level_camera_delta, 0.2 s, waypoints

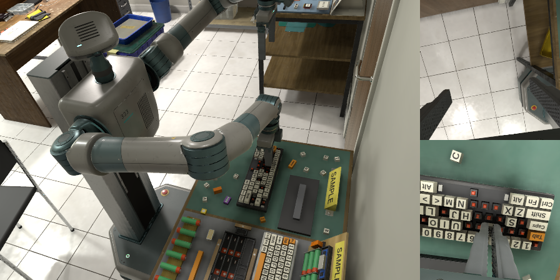R 96 929 797, 1 100 0, 35 0 94, 7. L 142 704 1206, 0 100 0, -38 0 -93, 128. Base. Camera 972, -9 70 71, 99 13 0

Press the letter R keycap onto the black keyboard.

R508493500500500501502 L503501500 B500500500
